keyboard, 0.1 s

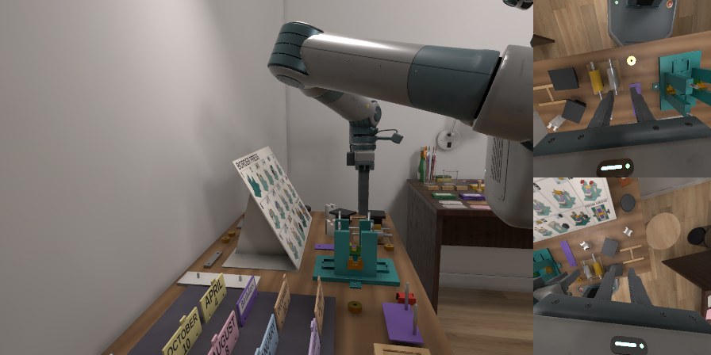R 292 127 1118, 0 100 0, 57 0 82, 28. L 260 259 915, 0 100 0, -23 0 -97, 40. Camera 363, -1 17 98, 100 3 0

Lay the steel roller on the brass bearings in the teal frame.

L> d4 f7 w2
